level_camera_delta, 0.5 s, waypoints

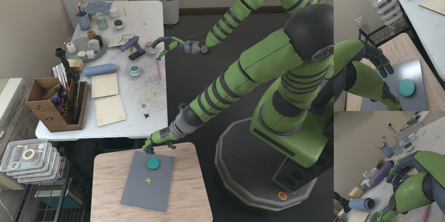R -56 704 920, -90 33 -30, -34 -10 93, 83, tips 15 -7 143, 23 90 144, 6 91 144. L -22 784 404, 0 100 0, 98 0 18, 73, tips 15 3 144, 23 -85 144, 6 -84 143. Camera 1569, -1 80 60, 100 1 0

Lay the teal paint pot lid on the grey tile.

R499500500t500498499i500500500m500500500 L503494501500500500501t500500500i500500500m500500500
